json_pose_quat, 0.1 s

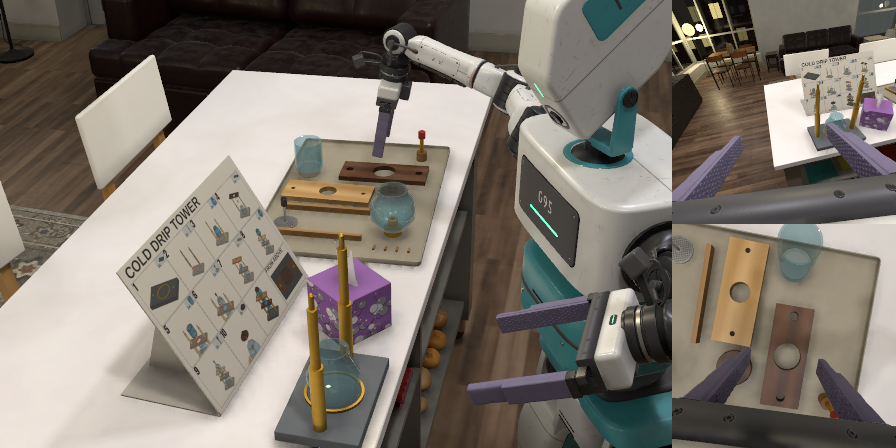R 193 -780 100, 16 -7 -98, -41 -91 0, 100. L 356 318 349, 74 -52 -42, -58 -82 0, 128. Base. Camera 707 1114 1055, -17 -84 -52, -97 23 -4
{"right": {"position": [0.193, -0.780, 0.100], "rotation": [0.019, 0.974, -0.211, 0.086], "gripper": 0.100}, "left": {"position": [0.356, 0.318, 0.349], "rotation": [0.164, 0.803, -0.253, 0.513], "gripper": 0.128}, "base": [0.000, 0.000, 0.000]}

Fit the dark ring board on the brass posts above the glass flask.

{"right": {"position": [0.185, -0.786, 0.081], "rotation": [0.020, 0.972, -0.219, 0.085]}, "left": {"rotation": [0.164, 0.803, -0.253, 0.514]}}
